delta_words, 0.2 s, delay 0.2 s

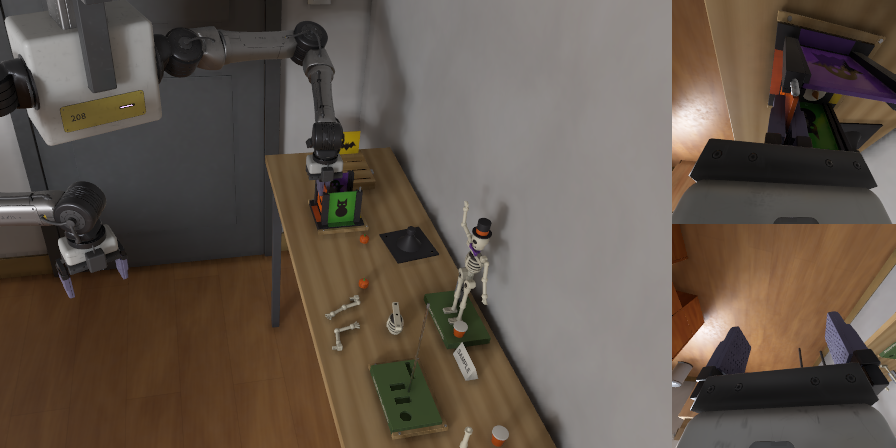R -410 899 930, 0 100 0, 82 0 57, 94. L 36 1061 1509, -1 100 0, 97 0 23, 3. Base. Camera 1166, 4 62 79, 100 -7 0

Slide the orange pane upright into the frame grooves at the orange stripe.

R right 0 L down 11 open 13 B500500500
